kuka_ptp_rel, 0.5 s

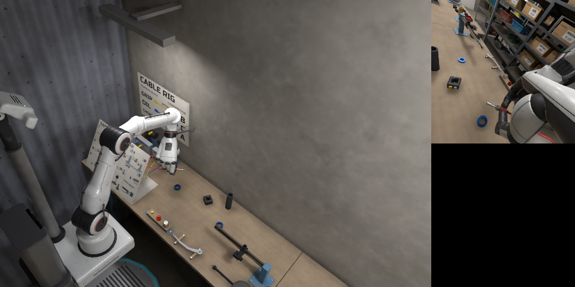R joints -13 29 86 -56 119 122, 563 33 144, 7 -4 -100, -81 -58 -3, 0, tips 24 54 154, 26 80 156, 9 64 89, -14 61 80, -31 59 73. Torso joints 528. Base. Camera -222 -851 1439, 58 46 -68, 67 -74 8

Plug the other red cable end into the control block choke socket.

PTP_REL {A1 -14.02, A2 -1.66, A3 -4.24, A4 -9.72, A5 1.16, A6 -17.00}
